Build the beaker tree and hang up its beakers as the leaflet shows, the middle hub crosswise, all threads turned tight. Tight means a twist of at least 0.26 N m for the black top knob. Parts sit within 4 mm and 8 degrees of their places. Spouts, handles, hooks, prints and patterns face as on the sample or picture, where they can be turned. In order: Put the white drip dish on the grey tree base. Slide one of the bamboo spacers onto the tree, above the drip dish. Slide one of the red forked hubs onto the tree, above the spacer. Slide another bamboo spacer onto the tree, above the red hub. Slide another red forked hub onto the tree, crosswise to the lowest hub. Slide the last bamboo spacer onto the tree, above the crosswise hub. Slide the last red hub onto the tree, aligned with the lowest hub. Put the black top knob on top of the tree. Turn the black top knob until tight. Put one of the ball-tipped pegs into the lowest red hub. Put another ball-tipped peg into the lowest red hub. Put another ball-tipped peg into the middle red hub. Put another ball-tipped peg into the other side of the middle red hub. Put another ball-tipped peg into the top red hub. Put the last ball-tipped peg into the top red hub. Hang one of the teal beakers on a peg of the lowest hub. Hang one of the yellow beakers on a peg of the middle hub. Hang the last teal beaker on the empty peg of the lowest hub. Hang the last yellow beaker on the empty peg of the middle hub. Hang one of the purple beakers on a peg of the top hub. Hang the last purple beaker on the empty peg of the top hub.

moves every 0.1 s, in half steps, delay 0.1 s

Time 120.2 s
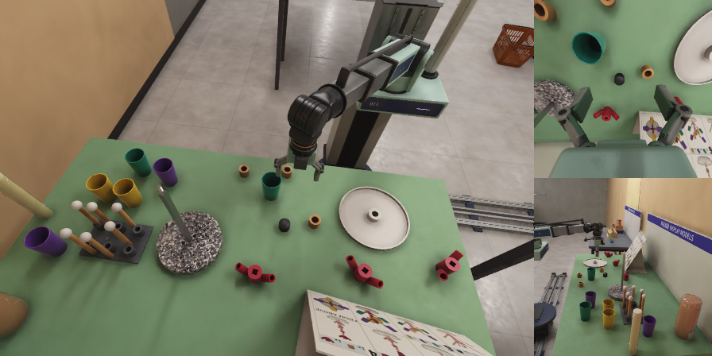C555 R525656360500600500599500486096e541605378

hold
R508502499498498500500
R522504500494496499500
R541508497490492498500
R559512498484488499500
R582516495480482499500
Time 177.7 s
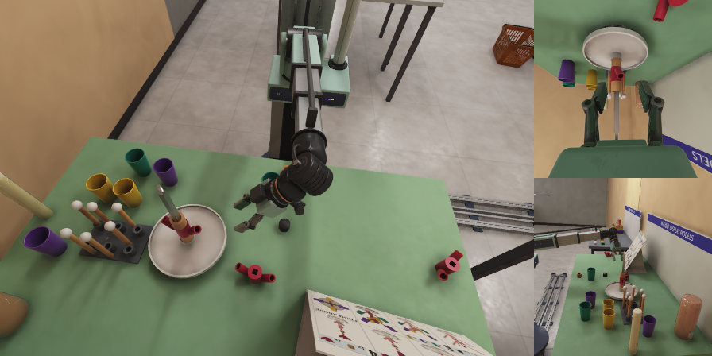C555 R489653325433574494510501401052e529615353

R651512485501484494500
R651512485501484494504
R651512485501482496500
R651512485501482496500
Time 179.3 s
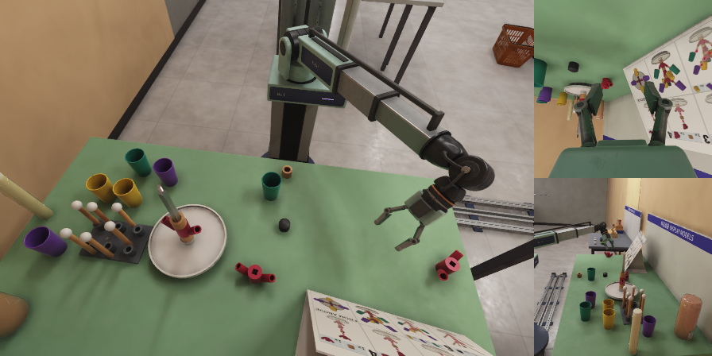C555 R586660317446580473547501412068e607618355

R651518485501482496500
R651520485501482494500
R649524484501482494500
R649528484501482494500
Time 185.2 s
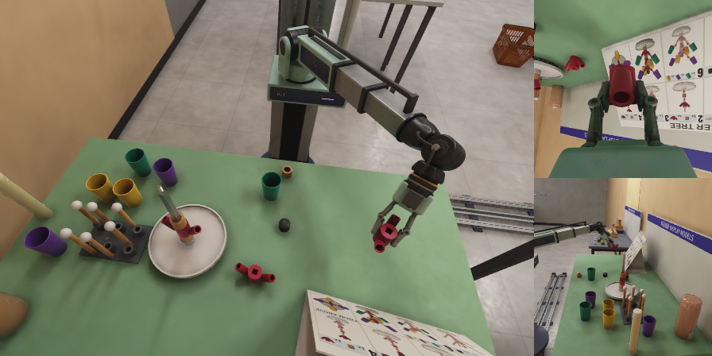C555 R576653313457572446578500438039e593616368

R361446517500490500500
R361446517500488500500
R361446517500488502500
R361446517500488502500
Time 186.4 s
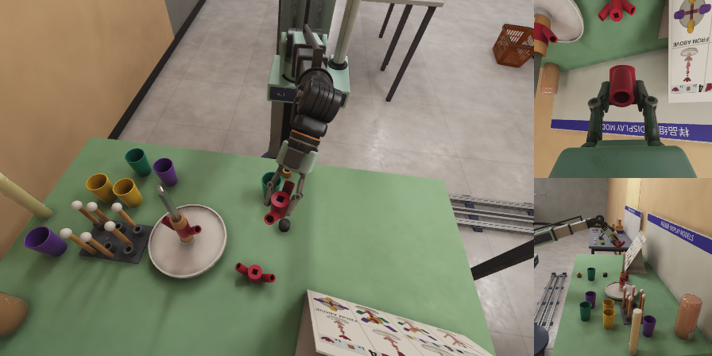C555 R507626321468572438589500454039e530595379

R361448517500490500500
R361448517500490500500
R361448517500490502500
R359450517500490502500
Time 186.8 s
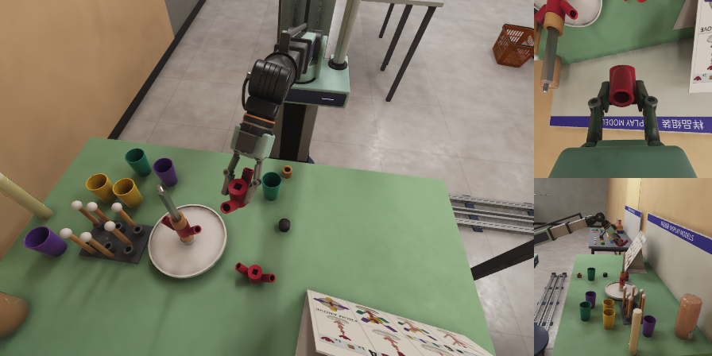C555 R485618323472572436591500460039e509587381

R359450517500488502500
R359452517498488500500
R361458517498488500500
R371470517500490500500
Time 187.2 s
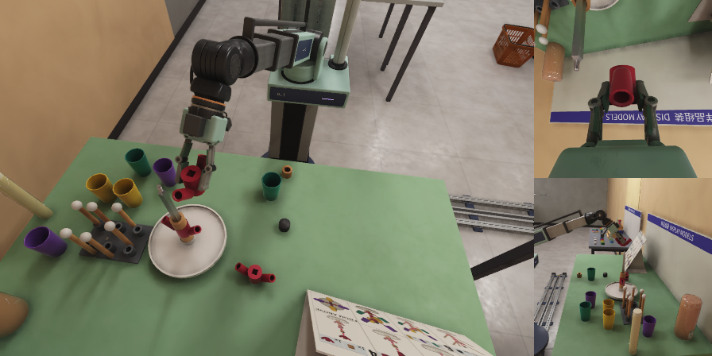C555 R462610325476571434594500466039e488580383

R390482514500492500500
R421498511
R452512506
R475514504
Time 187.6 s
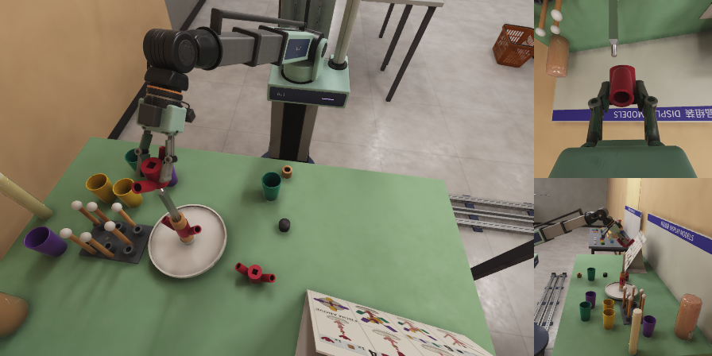C555 R445607327479571433595500470039e470577385

R492510501
hold
R500502500
hold
hold
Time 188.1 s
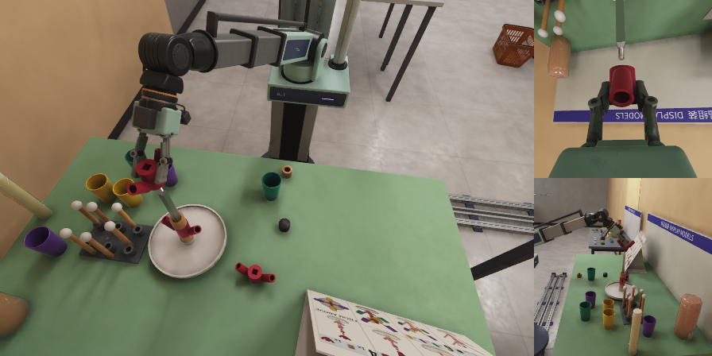C555 R443609327479571433595500470039e467578385

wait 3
R499508504
R501518506500498500500
R501528506
R501532504
R500534502
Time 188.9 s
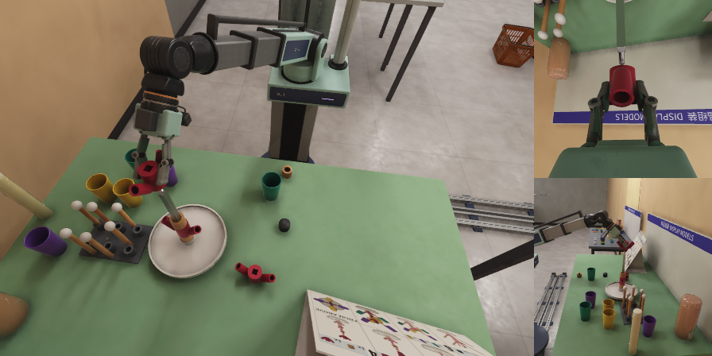C555 R444611328479571433596500471039e467580386

R500534502
R500534502
R500534502
R500536500
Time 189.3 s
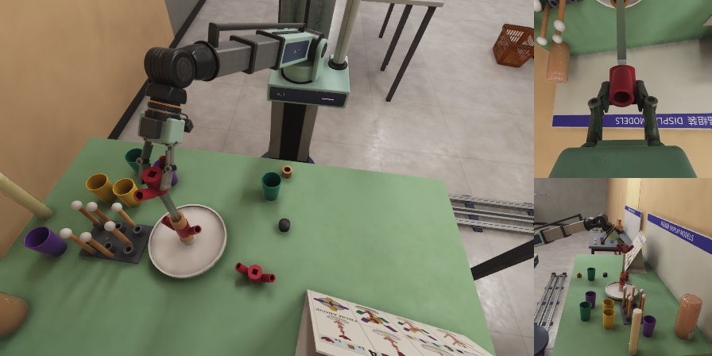C555 R444617328480571433596500471039e467585387

R500542500
R500558500
R500574500
R500594500
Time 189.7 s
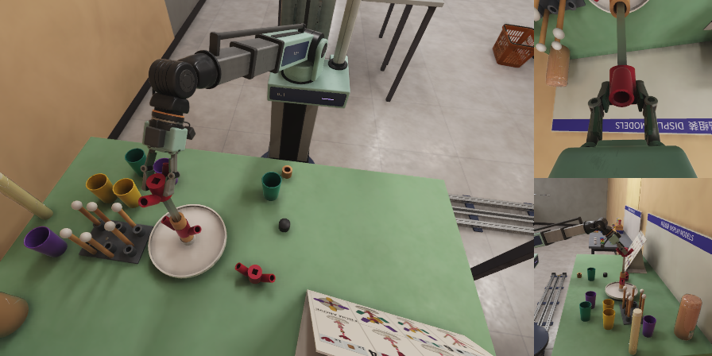C555 R443624328480571433596500471039e467591387

R500608500
R500606500
R500596502
R500576502
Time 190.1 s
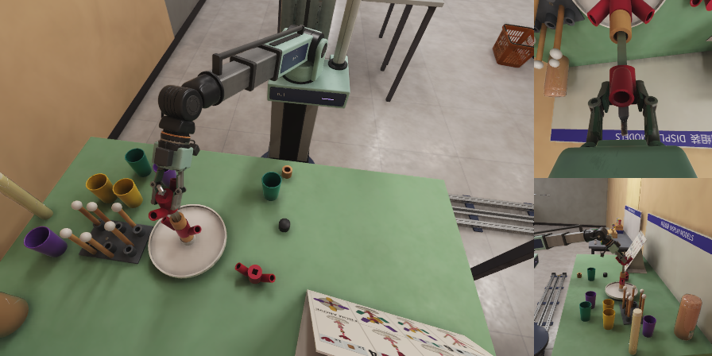C555 R443637328480571433596500471039e467605387

R500558500
R500542500
R502530500
R502520500
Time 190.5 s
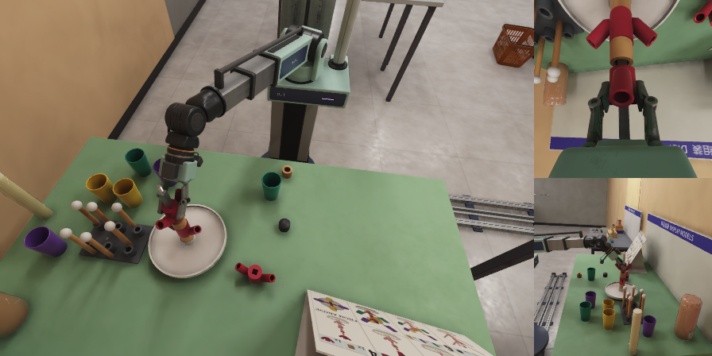C555 R443650328480571433596500471039e468614388

hold
hold
R500500502
hold
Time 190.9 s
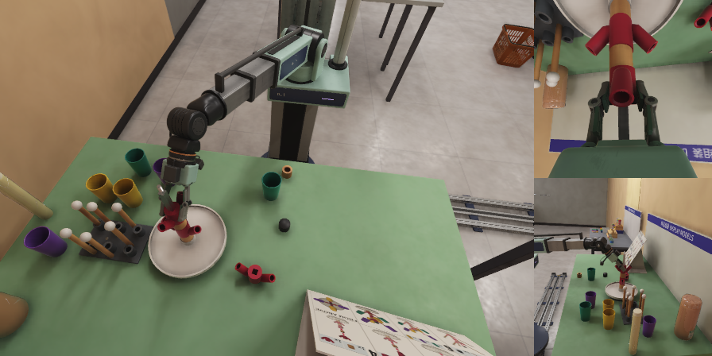C555 R444653328480571433596500471039e468616388

hold
hold
R500500502500500500516
hold
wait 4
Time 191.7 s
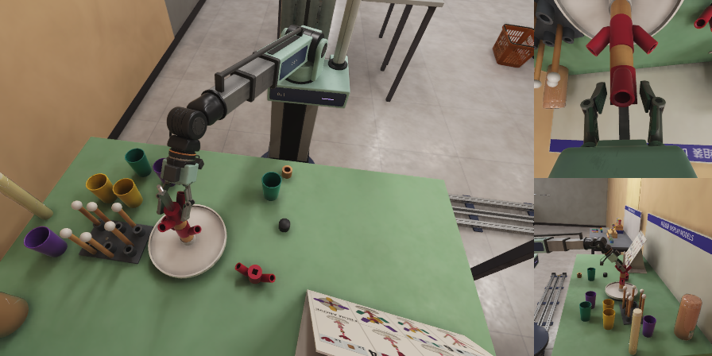C555 R443653329480571433596500471055e468616388

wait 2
R503490509
R507482519
R512470537
R516462549
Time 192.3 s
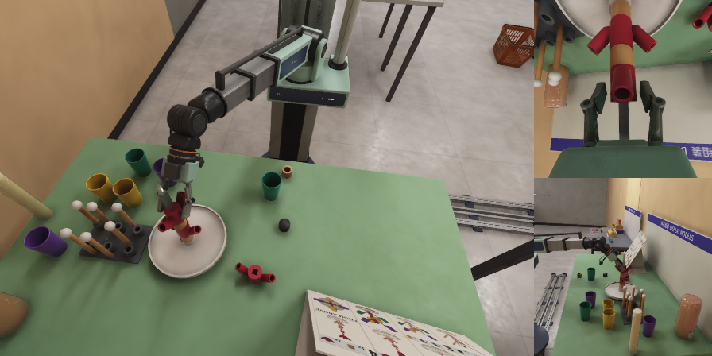C555 R444651330480571433596500471055e468615389

R523452567500506500500
R533446581500512500500
R554456592500522498500
R573476595503534496500
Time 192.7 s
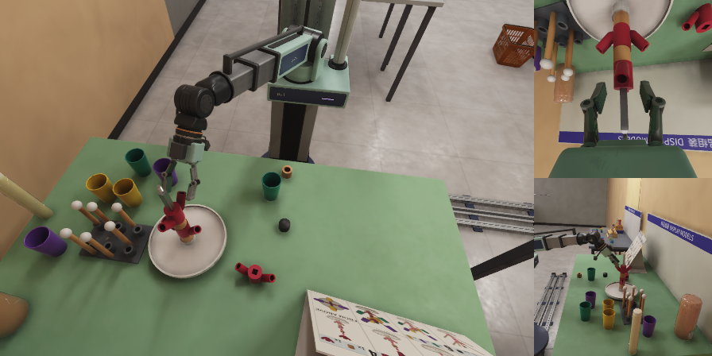C555 R448644341477571434594500467055e472610398

R587498588503542494500
R596514579503548494500
R598524569503548494500
R601530565503550494503
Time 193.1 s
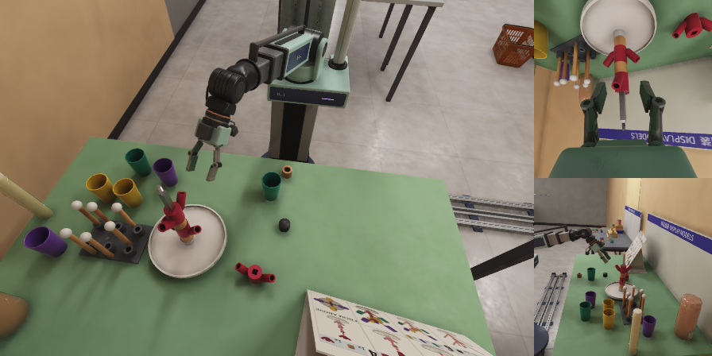C555 R461643355465573442585498447055e489608409

R599534561503550494500
R602536560503550494506
R602538558503550494500
R602538556503550492500
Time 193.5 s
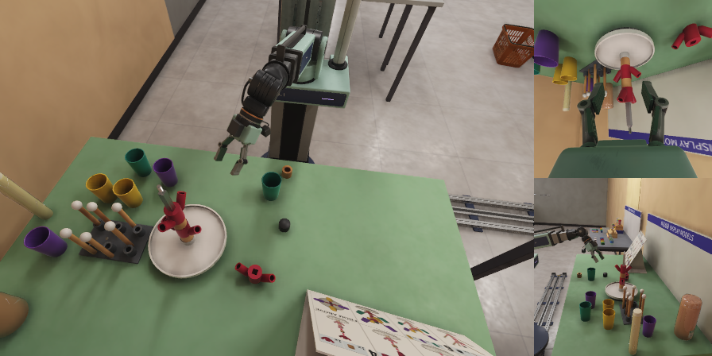C555 R476648364454575452570497428061e509612414

R600538555503550492500
R600540555503548492505
R602542556505548493500
R602544556505548493500
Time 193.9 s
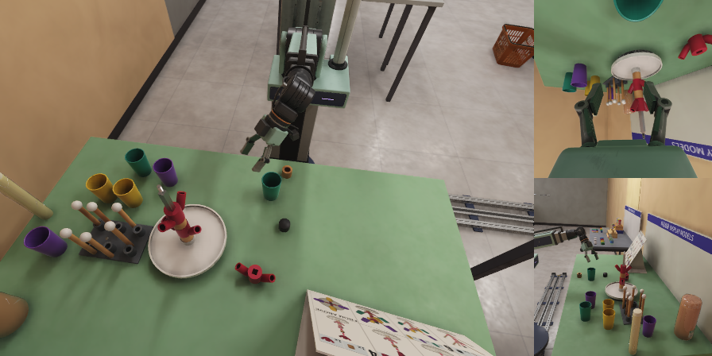C555 R494655374445578469545496411066e526616416

R602544556505550493500
R602546556503550494500
R600550555503550494500
R598558555503550492500
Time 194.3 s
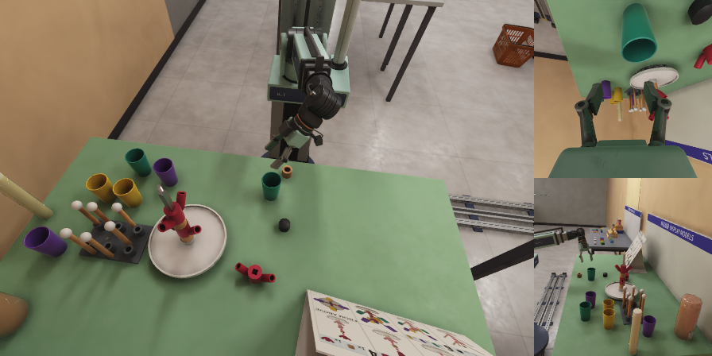C555 R510662383442580487519497402066e541620415

R594570554503548492500
R585582551503544492500
R560590540503534494500
R534588528503524496500
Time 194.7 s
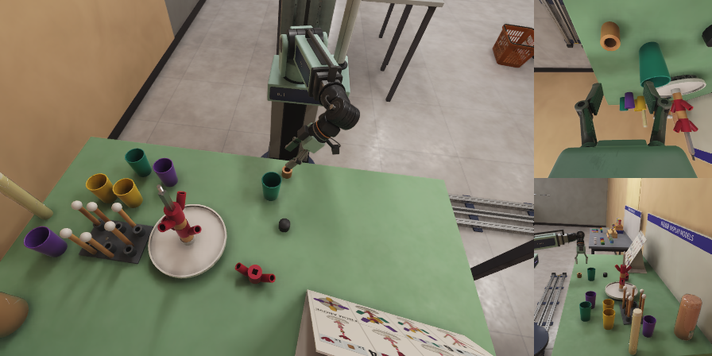C555 R525673392443582503493498400066e553628415

R511574516
R501554508
R497532504
R498516502500500498500
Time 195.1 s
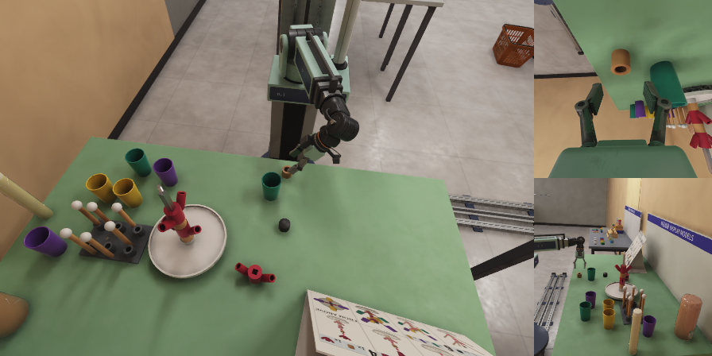C555 R527685395444582508485499401066e555638415

hold
hold
hold
R496510501501500504500
R491524503503500509500
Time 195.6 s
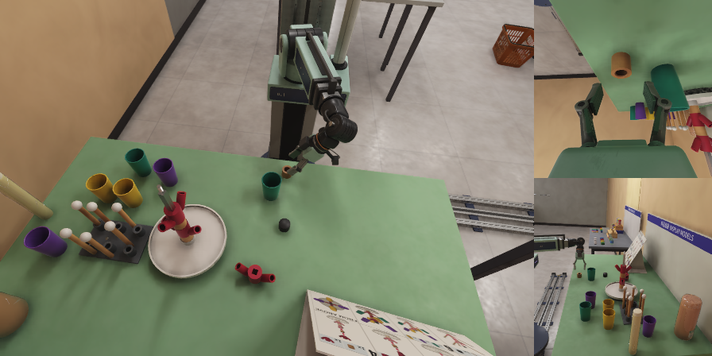C555 R527686395445583508485500401066e555639415

R487540504504500515500
R485552506503500519500
R485552504503500519500
R487546504503500517500
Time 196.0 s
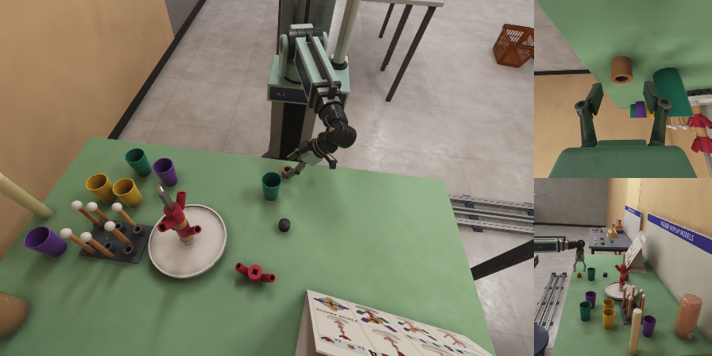C555 R525690395440580509485500401066e556645415

R491538503502500514500
R494528501502500511500
R496518501501500506500
hold
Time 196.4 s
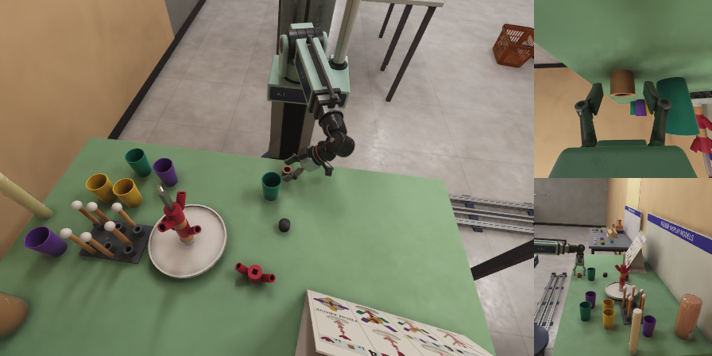C555 R523698396433573510485500401066e558653415

R500504500
R500502500500500500460
R500500500500500500460
R500500500500500500460
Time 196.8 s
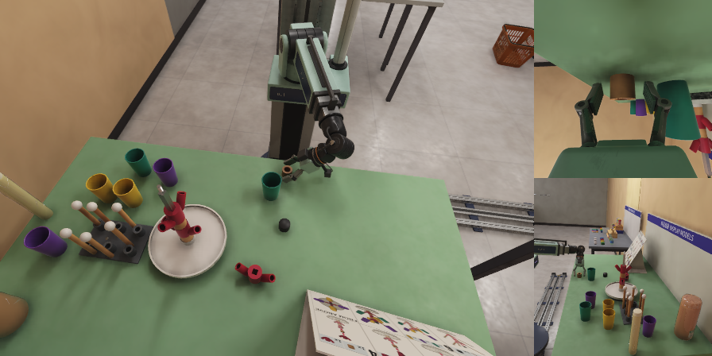C555 R523699396432572510485500401066e558654414

R500500500500500500460
R500500500500500500463
hold
hold
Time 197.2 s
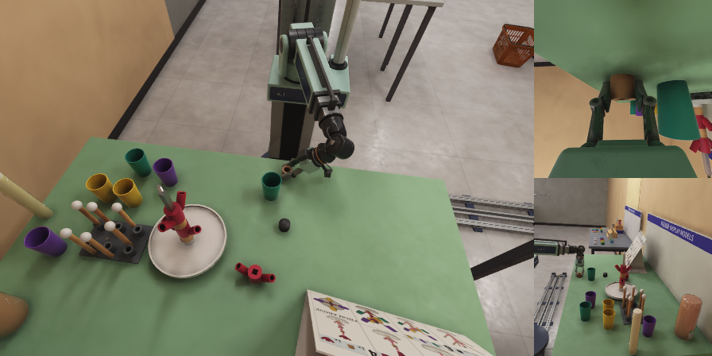C555 R523699396432572510485500401036e558654414

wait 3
R500486500
R500470500
R500448500
R496430497
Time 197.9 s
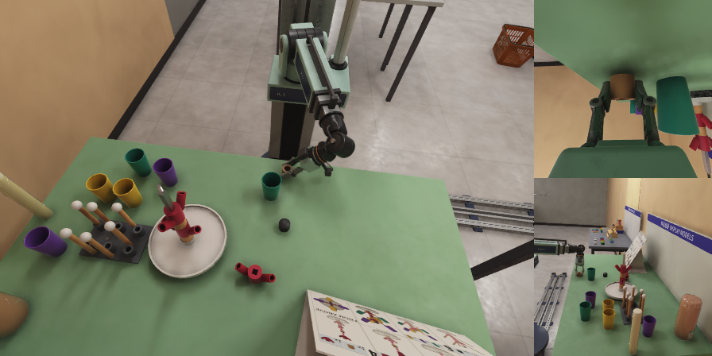C555 R523696396432572510485500401036e558653415

R485408491
R474390484500498502500
R458382473
R445380462500498502500
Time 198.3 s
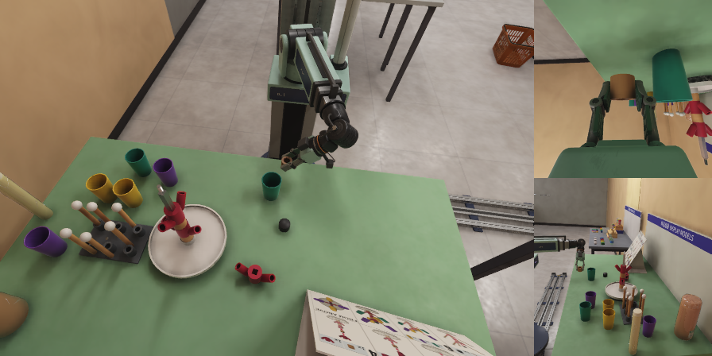C555 R521682394432573510486500401036e556642414

R433384452500498502500
R424390443500496502500
R418398436
R412404431500496502500
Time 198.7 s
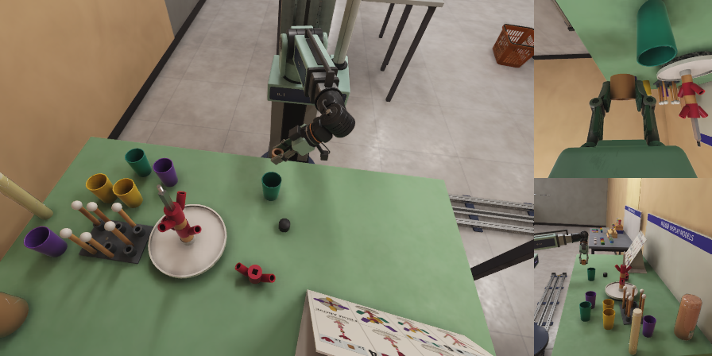C555 R511663387432573509487500401036e549627408

R411408428
R411410426500496502500
R409414424
R409416424502496502500
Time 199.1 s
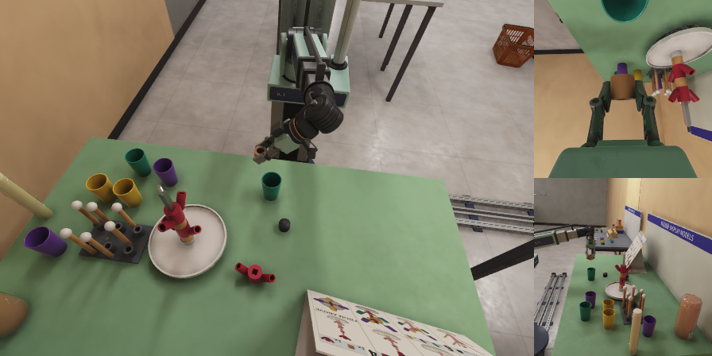C555 R497649375431572507489500401036e538615397

R407418424502496502500
R409418424500496502500
R410418422500496502500
R408420422500496502500
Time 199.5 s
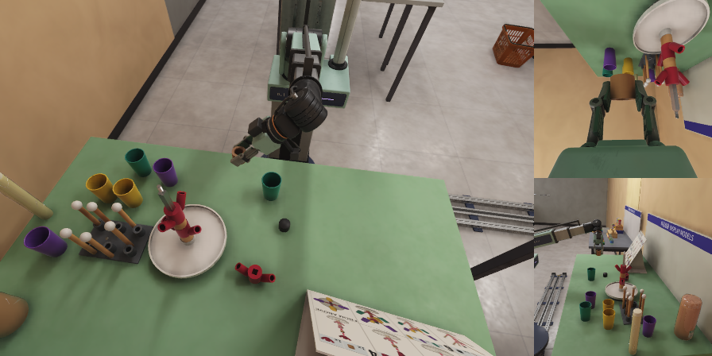C555 R482635362431572506491500400036e526603384

R406420421500496502500
R406422421500496502500
R406424421500496502500
R406426419500496502500
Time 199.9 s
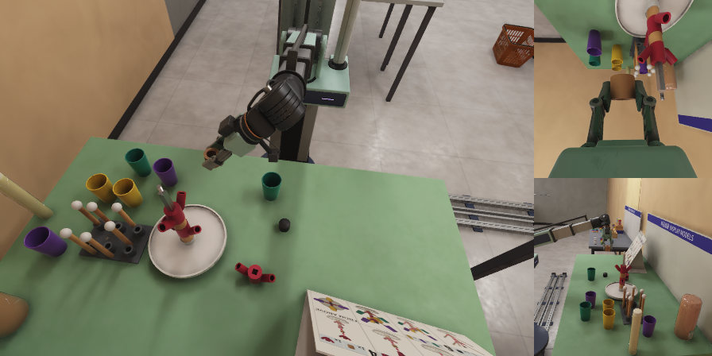C555 R468623350431572505493500400036e514592372

R404432419500496502500
R404440419
R411456424500496500500
R422474434
